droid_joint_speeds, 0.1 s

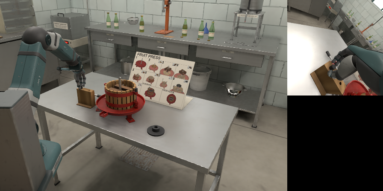R joints 5 34 92 18 0, 703 -45 123, 0 0 -100, 100 -9 0, 28, tips 15 25 124, 21 68 125, 4 68 125. Torso joints 518. Base. Camera -631 -428 716, 90 0 -44, 0 -100 1

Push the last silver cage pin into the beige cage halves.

[0.00, 0.00, 0.00, 0.00, 0.00, 0.76, -0.002, 0.041, 0.000, 0.000, -0.041, 0.000, 0.000, -0.048, 0.000, 0.000, 0.000, 0.000, 0.00]
